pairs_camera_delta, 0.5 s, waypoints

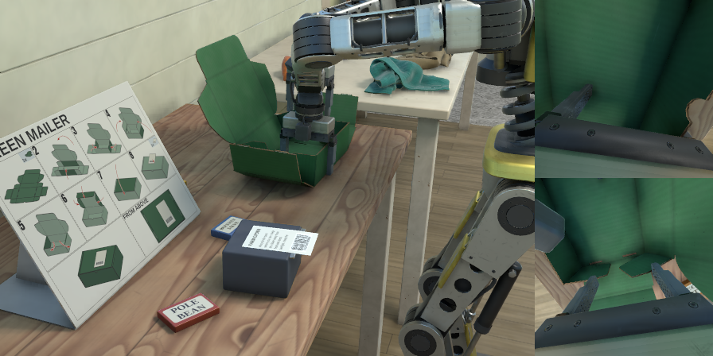R 105 -176 1685, -2 91 41, -92 -19 36, 90. L 94 -30 1557, -1 92 40, 91 17 -37, 102. Base. Camera 612, 0 -92 -40

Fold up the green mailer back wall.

R: position x=+26 y=+22 z=-2 rotation rx=-0.3 ry=+0.3 rz=-0.8 grip=-1 | L: position x=+1 y=+9 z=+2 rotation rx=-1.0 ry=+1.0 rz=-1.7 grip=+1
